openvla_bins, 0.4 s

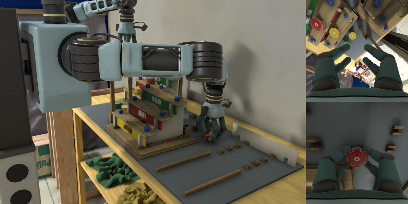R 218 125 1044, -3 95 32, 54 28 -79, 25, tips 19 -21 131, 19 20 131, -19 21 131, -19 -21 131. L -114 -213 1200, -3 95 32, -29 29 -91, 30, tips 18 23 131, 19 -23 131, -19 -23 131, -19 23 131. Base. Camera 477, 3 -95 -31

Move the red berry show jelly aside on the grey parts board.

128 129 128 128 128 128 23 128 128 128 128 129 128 128 129 128 128 127 128 128 129 128 128 131 129 72 128 130 128 128 126 128 128 126 128 128 130 128 128 128 128
